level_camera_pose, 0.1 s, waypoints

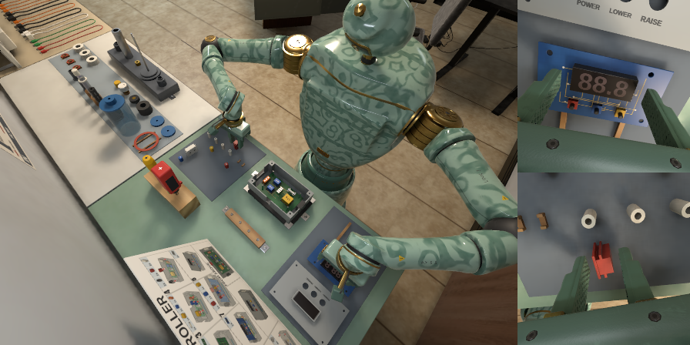R -85 721 561, 0 100 1, -80 -1 61, 32. L 219 711 101, 0 100 -1, -71 1 70, 86. Base. Camera 1616, 0 86 51, 100 0 0
R479680390500600501420499561032 L555678275500600499429501570086 B500500500

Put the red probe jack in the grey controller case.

R479681390500600501420500561032 L555678275500600500428500570086
